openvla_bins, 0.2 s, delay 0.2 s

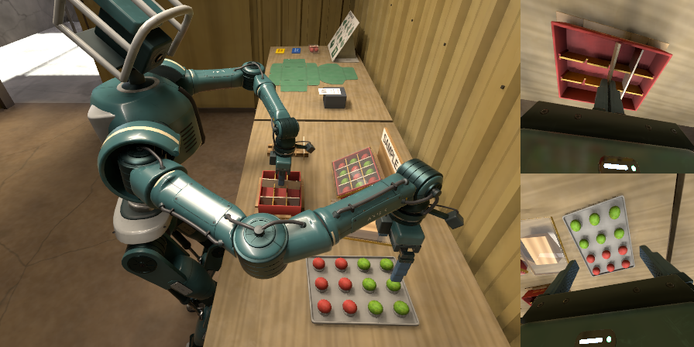R 287 175 660, 3 78 62, -10 62 -78, 110. L 73 27 1031, -3 78 62, -9 62 -78, 2. Base. Camera 746, -4 -78 -62

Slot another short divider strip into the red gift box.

128 128 128 128 128 128 255 127 129 129 127 129 126 0 128 128 128
